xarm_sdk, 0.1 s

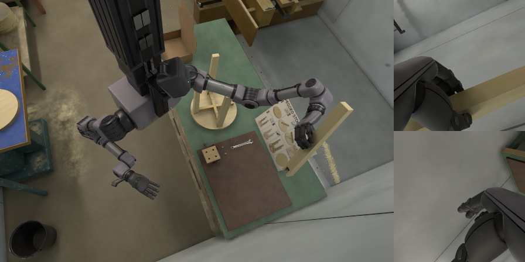R 310 -285 1244, 53 17 83, 81 18 -56, 96, tips 15 -12 123, 26 105 124, 5 106 125, -16 106 122, -40 102 103. L 674 318 1551, 83 -52 -21, 51 85 -13, 26, tips 15 -28 124, 23 -70 125, 5 -68 125, -13 -66 122, -32 -66 109. Base. Camera 579 -269 2409, -26 30 -92, 67 74 5
right.set_servo_cartesian([310.4, -285.5, 1244.5, -34.1, -2.5, -75.7])
right.set_gripper_position(850)
right.move_thumb(15.1, -12.1, 123.1)
right.move_index(25.9, 105.4, 124.4)
right.move_middle(5.0, 106.3, 125.3)
right.move_ring(-16.1, 106.2, 121.7)
right.move_little(-39.7, 102.0, 103.2)
left.set_servo_cartesian([674.4, 318.5, 1551.0, -148.4, 75.6, -179.9])
left.set_gripper_position(229)
left.move_thumb(15.4, -28.5, 123.6)
left.move_index(22.6, -70.3, 124.5)
left.move_middle(5.0, -68.5, 125.0)
left.move_ring(-12.5, -66.4, 121.6)
left.move_little(-32.0, -65.7, 109.3)
base.move(0.0, 0.0, 0.0)

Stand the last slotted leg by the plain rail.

right.set_servo_cartesian([309.9, -284.7, 1244.2, -34.1, -2.4, -75.7])
right.move_thumb(15.0, -12.0, 123.1)
right.move_ring(-16.1, 106.2, 121.8)
left.set_servo_cartesian([673.9, 319.2, 1551.4, -148.5, 75.8, -180.0])
left.set_gripper_position(98)
left.move_thumb(17.8, -62.2, 108.7)
left.move_index(21.6, -54.2, 119.6)
left.move_middle(5.0, -57.3, 121.0)
left.move_ring(-11.6, -60.6, 119.9)
left.move_little(-32.1, -65.2, 109.2)
base.move(-39.2, 30.3, 0.1)
